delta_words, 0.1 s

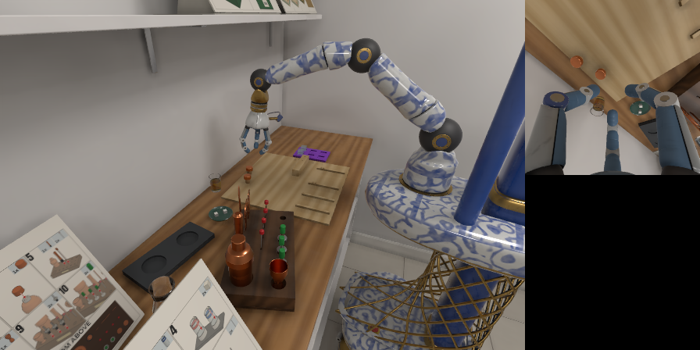R -32 438 978, -10 99 0, -8 -1 -100, 43, tips 0 -30 147, 26 15 147, -26 15 146. Base. Camera 616, -1 49 87, 100 1 0

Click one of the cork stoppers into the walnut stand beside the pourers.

R left 12 down 18 away 51 tipaway 0t500500500i500500500m500500500 B500500500
